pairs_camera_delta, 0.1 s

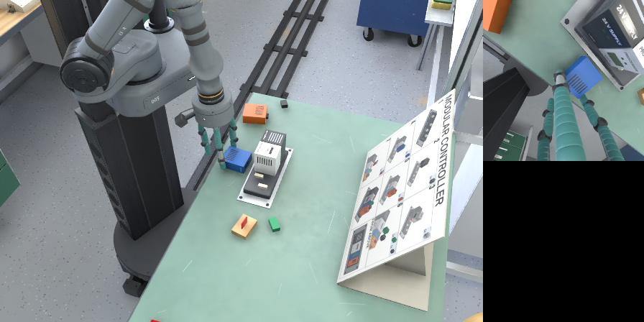R -56 -20 1264, 9 69 72, 91 24 -34, 67. Camera 934, -3 -68 -74

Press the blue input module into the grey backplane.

position x=-1 y=-5 z=-5 grip=-39
